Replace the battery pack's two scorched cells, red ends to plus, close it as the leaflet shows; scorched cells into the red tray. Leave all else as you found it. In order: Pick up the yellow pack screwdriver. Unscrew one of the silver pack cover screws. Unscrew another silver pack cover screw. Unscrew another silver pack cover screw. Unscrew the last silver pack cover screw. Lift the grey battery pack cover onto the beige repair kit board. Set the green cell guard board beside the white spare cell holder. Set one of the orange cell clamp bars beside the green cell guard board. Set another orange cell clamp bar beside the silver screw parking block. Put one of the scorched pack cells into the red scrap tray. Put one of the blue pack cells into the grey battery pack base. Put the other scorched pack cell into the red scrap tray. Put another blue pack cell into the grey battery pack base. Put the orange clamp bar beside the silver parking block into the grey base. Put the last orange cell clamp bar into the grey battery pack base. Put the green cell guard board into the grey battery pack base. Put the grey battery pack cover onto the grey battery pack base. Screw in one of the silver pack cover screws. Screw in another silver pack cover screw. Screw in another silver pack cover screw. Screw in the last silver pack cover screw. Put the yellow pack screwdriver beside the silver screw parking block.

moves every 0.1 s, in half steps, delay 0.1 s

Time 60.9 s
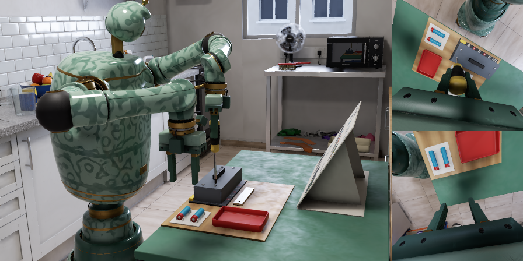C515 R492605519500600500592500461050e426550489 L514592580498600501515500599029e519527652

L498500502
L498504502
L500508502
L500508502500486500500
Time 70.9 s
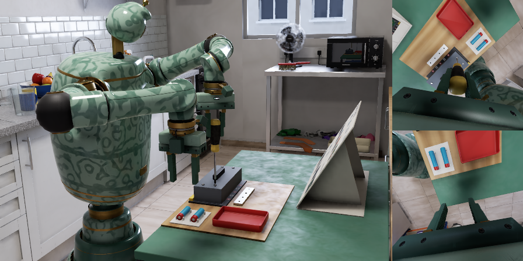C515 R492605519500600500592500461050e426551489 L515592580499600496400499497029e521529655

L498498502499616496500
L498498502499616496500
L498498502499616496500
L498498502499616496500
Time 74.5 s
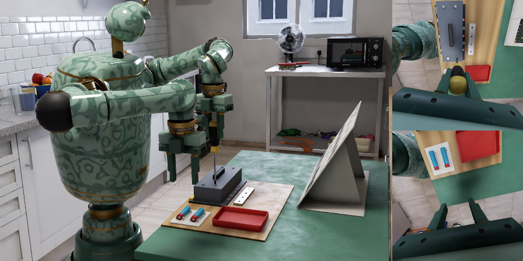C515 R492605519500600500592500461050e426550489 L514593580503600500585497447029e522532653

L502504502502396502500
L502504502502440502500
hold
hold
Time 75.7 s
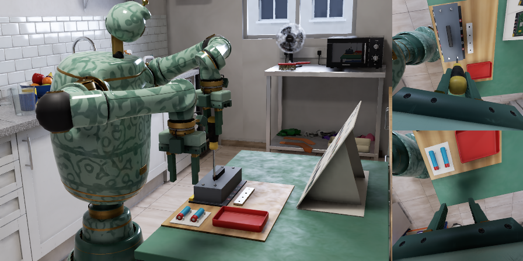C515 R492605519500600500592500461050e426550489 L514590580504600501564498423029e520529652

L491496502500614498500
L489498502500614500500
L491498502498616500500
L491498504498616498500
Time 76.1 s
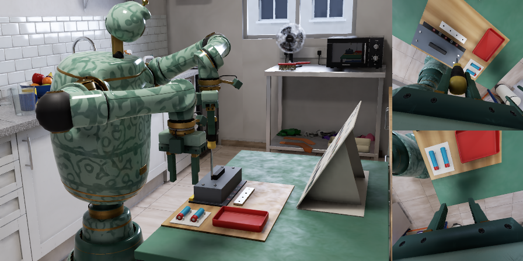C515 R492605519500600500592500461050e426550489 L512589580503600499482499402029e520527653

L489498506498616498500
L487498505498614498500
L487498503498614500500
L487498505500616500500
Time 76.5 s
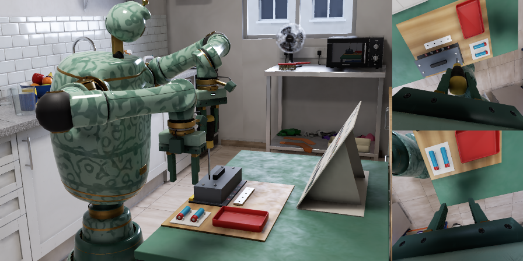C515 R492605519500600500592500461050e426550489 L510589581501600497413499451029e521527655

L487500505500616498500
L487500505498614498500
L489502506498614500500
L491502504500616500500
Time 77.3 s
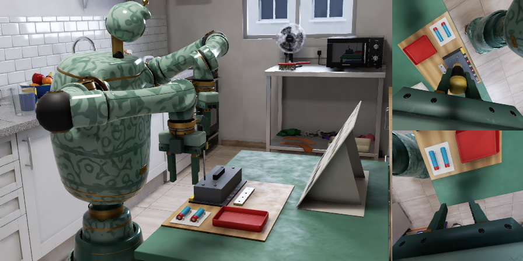C515 R492605519500600500592500461050e426550489 L506590583498600501469499595029e520526654

L497504503500616498500
L498504502498614500500
L498502502498614500500
L497502503500608498500
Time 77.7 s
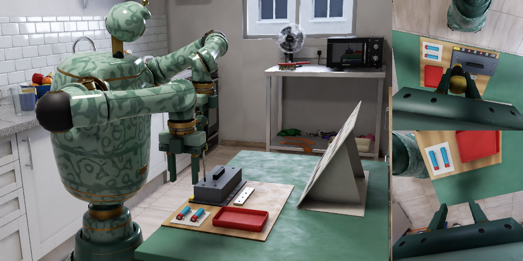C515 R492605519500600500592500461050e426550489 L505592583499600503553498585029e519525653

L498500502500568498500
hold
hold
L500498502500500500500
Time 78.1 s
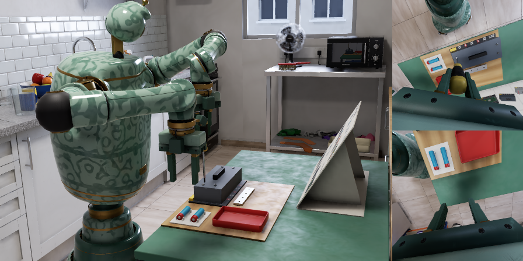C515 R492605519500600500592500461050e426550489 L505592584501600504582497557029e519525653

hold
L498500502
L496506501
L494512501500494500500
L494510501500456500500
L496508499498416502500
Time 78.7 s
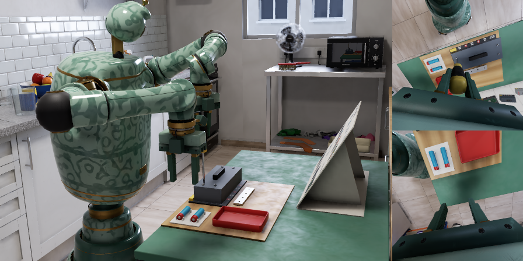C515 R492605519500600500592500461050e426550489 L505593584501600504581497558029e519525652

L498506500497398503500
L500504498497394503500
L500502498498394502500
L500502498498394502500
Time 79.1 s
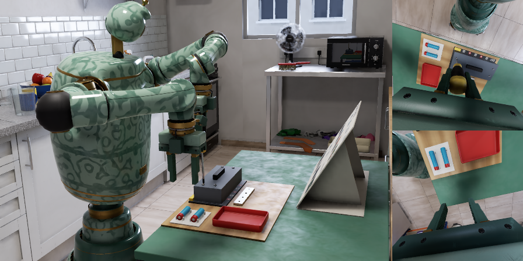C515 R492605519500600500592500461050e426550489 L504593584499600501524499597029e520526654

L500502498498394502500
L500502500498394502500
L502502500498394500500
L502502498498394500500
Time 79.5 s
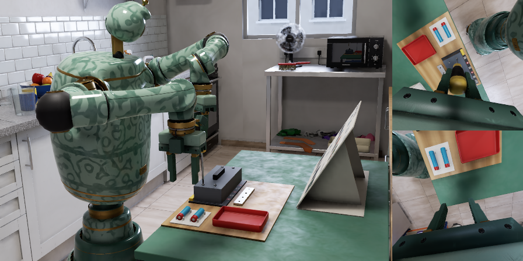C515 R492605519500600500592500461050e426550489 L504593583499600498447501585029e521527655

L502502498500394500500
L502502500500394500500
L502502500498394500500
L502502500498394500500
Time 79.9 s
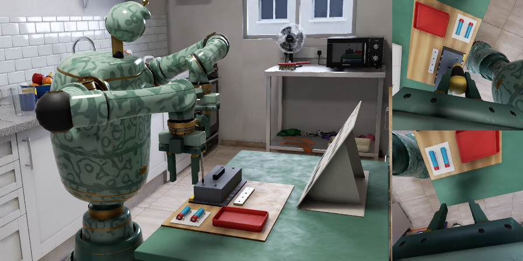C515 R492605519500600500592500461050e426550489 L504593583502600497402502521029e521527655

L502504500500394500500
L502502502500394500500
L502502502500394500500
L502502502500394502500
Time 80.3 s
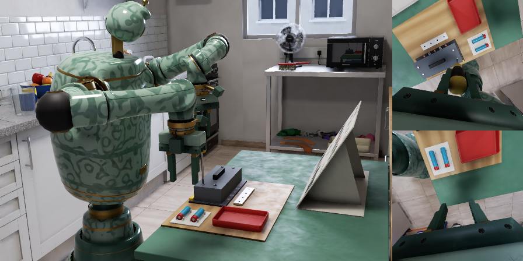C515 R492605519500600500592500461050e426550489 L505593583505600497417502445029e521528655

L501500504500394502500
L499500504500396500500
L499502504500396500500
L500502502502394502500
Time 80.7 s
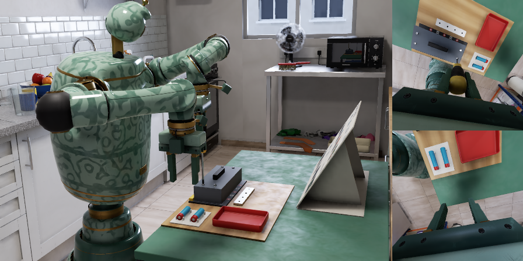C515 R492605519500600500592500461050e426550489 L505593583507600498482500402029e521529654

L502500502502394502500
L499500504500396502500
L499502504500396500500
L499502504500396500500
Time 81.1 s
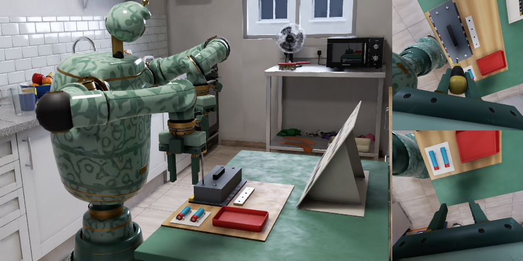C515 R492605519500600500592500461050e426550489 L505593583506600502558498419029e521531653

L500502502502396500500
L500502502502402500500
L500502502502438500500
hold
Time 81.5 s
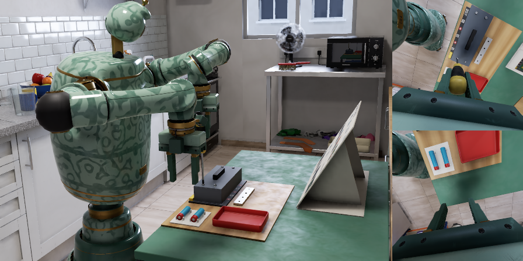C515 R492605519500600500592500461050e426550489 L504593583503600504599497483029e522533652

hold
hold
L502498502
L502492502502510498500
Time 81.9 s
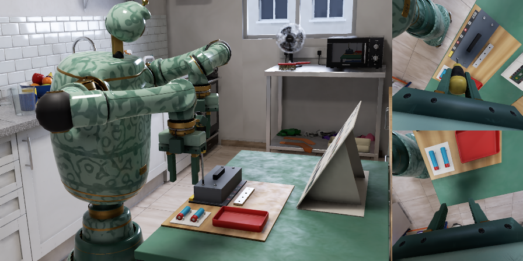C515 R492605519500600500592500461050e426550489 L504593583503600503600498493029e522534652

L502492502502550498500
L500496502501594496500
L498498500500614498500
L500498500500616498500
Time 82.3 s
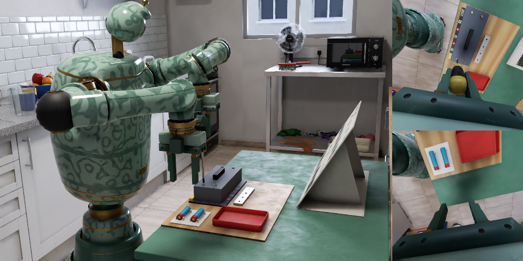C515 R492605519500600500592500461050e426550489 L505593584505600504590497457029e521531652

L500498500500616498500
L500498498502616498500
L498498498502616498500
L498498498500616498500
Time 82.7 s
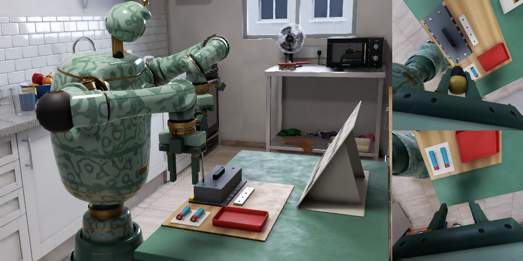C515 R492605519500600500592500461050e426550489 L505592584507600501523500403029e521529653

L498498500500616498500
L498498502500616498500
L500498500500616498500
L500498500502616498500
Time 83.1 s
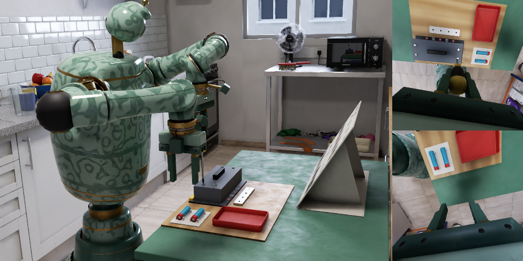C515 R492605519500600500592500461050e426550489 L505592583506600498439502421029e521527654

L498498500502616498500
L496498499500616498500
L496498499500616498500
L498498500500616498500
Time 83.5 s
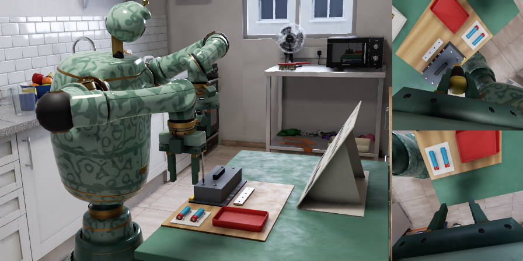C515 R492605519500600500592500461050e426550489 L504592583503600496400503497029e521527655

L498498502502618498500
L498500502502618498500
L498500502502616498500
L500498502502616498500
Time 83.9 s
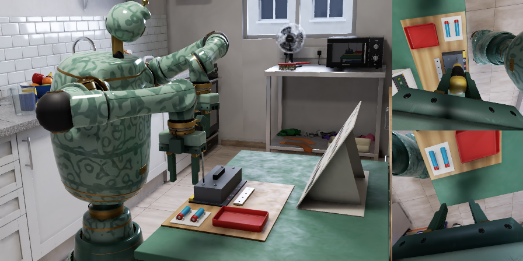C515 R492605519500600500592500461050e426550489 L504592583500600497435502576029e520526655

L500498502500616498500
L498498502500608498500
L498498502500568498500
L500498502500524500500
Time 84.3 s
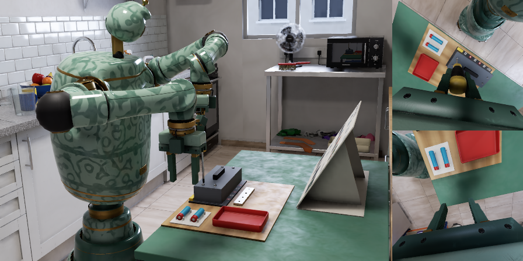C515 R492605519500600500592500461050e426550489 L504592583499600500516500599029e520525654

hold
hold
hold
L500504500502500500500
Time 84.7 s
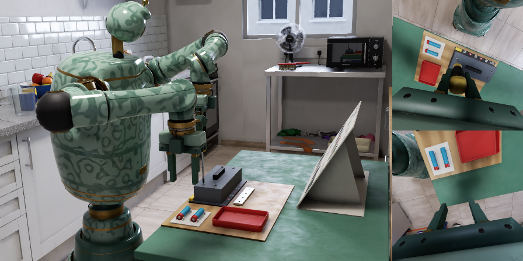C515 R492605519500600500592500461050e426550489 L504592583499600501526500597029e520525654

L502508500502500502500
L502506500502470502500
L502502500502422502500
L502502500502392500500
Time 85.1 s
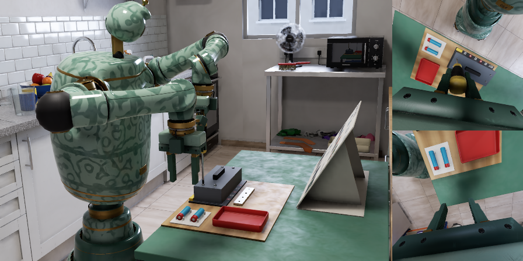C515 R492605519500600500592500461050e426550489 L504593583497600500509500600029e520526654

L502500502502384500500
L502500502502384500500
L502500502504384501500
L502500502504382501500
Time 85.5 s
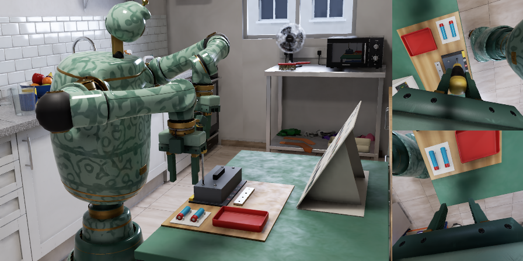C515 R492605519500600500592500461050e426550489 L505594583498600497429501571029e521527656

L501500504504382501500
L499500504504384501500
L499500504504384501500
L499500504503384503500
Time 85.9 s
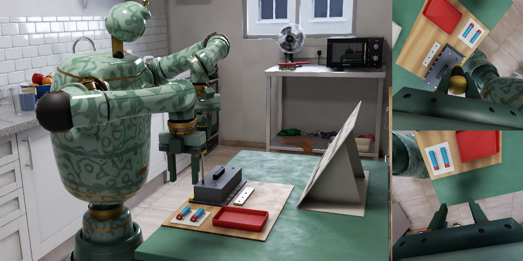C515 R492605519500600500592500461050e426550489 L505593583501600495401501489029e521527656

L499500504503384503500
L498500502503382503500
L498500502503382503500
L498500502503384503500e500510490
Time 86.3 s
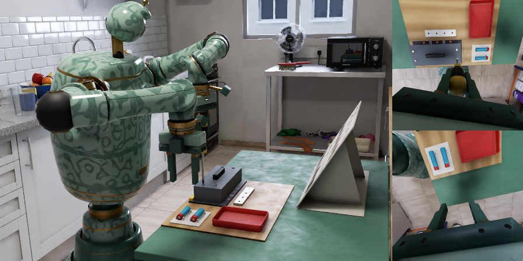C515 R492605519500600500592500461050e426550489 L505593583505600497446500416029e521527655

L498500502501384504500
L500500502501382504500
L498500502501384504500
L498500502502384502500
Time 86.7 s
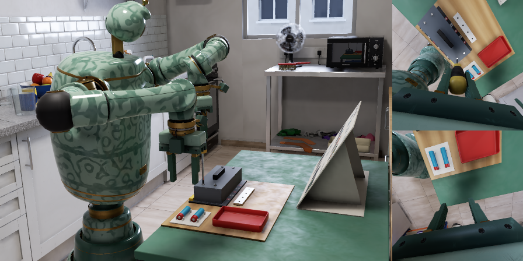C515 R492605519500600500592500461050e426550489 L505593583505600501532499405029e521529653

L498500502500384502500
L500500502500384502500
L500500502500384502500
L502498502500414502500
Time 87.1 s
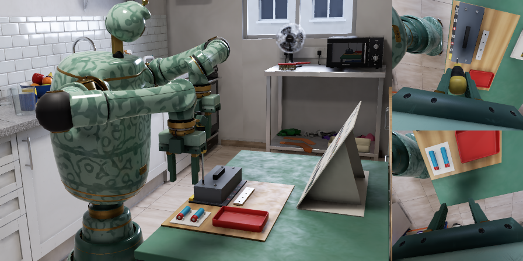C515 R492605519500600500592500461050e426550489 L505593583503600504594499465029e521531652

L502492502500462500500
L500488502500496498500
L498490500500544498500
L498496500500592498500
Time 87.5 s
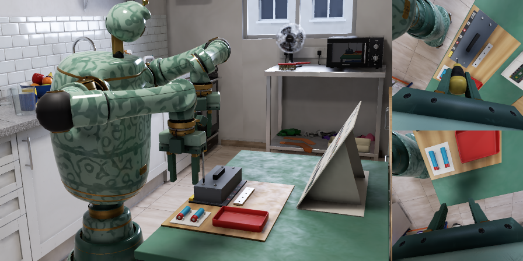C515 R492605519500600500592500461050e426550489 L505592584502600504599498487029e522532653

L500498500498614498500
L500500500498616498500
L502498500498614498500
L500498500500616498500
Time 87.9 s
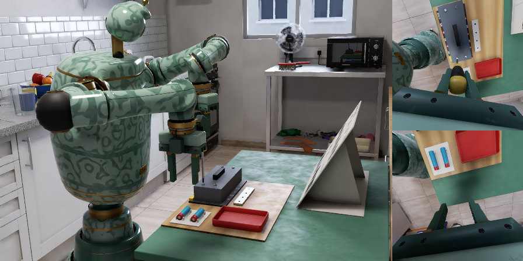C515 R492605519500600500592500461050e426550489 L505592583505600502556499417029e521529653

L498498500500616498500
L498498498498616498500
L500498498498616500500
L500498500500616500500
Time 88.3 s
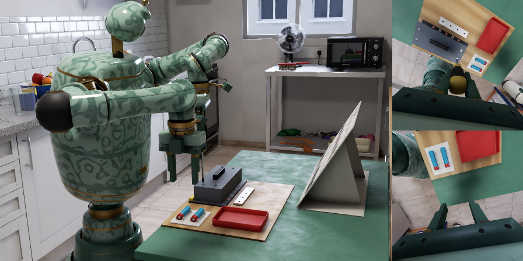C515 R492605519500600500592500461050e426550489 L505592583505600498471500404029e521527654

L498498500498616498500
L496498499498616498500
L498498502498618498500
L498498500498618498500
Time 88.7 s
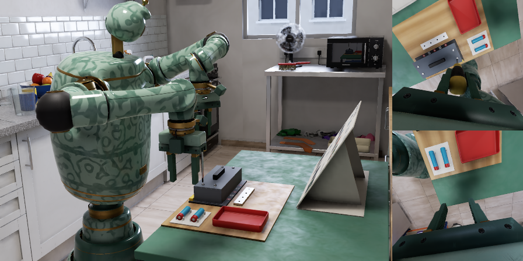C515 R492605519500600500592500461050e426550489 L505592583502600496407501462029e521527655

L498498500500616498500
L498498502500616498500
L498498502498616500500
L498498502498616500500
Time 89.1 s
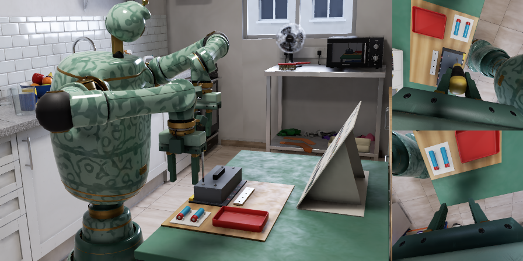C515 R492605519500600500592500461050e426550489 L505592583499600497413501549029e521526656

L500500502500616498500
L498500502500618498500
L498498502498618498500
L500498502498610498500
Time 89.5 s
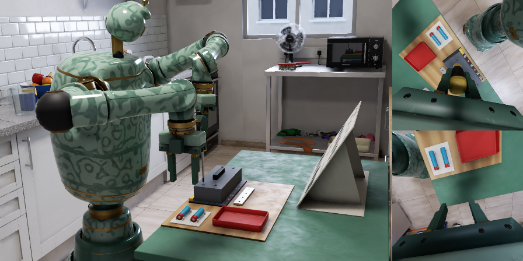C515 R492605519500600500592500461050e426550489 L505592583497600500483499599029e520526655

L500500502500572498500
hold
L498498500500504500500
hold
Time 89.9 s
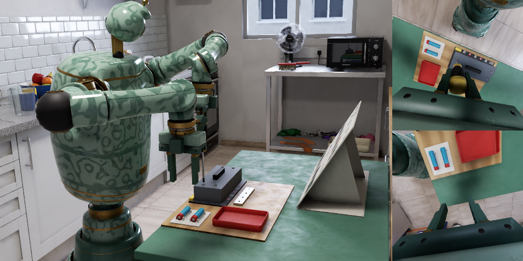C515 R492605519500600500592500461050e426550489 L505592583498600502526499597029e520526654

L500498502
L500502502
L498508502
L498508500500482500500
L500504500500438500500
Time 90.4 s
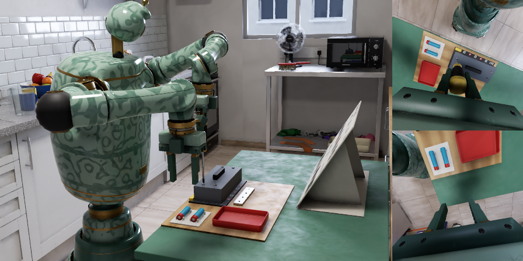C515 R492605519500600500592500461050e426550489 L505593583497600502526499597029e520526654

L500502500502400500500
L502500502502384500500
L503498503502384500500
L502498502502384502500
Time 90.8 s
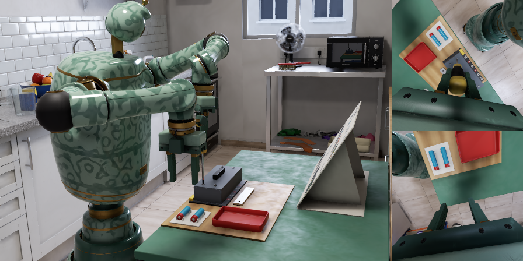C515 R492605519500600500592500461050e426550489 L504593583497600498462500592029e521527655

L502500502504382501500
L499500504504384501500
L499500504504384501500
L499500504503382503500
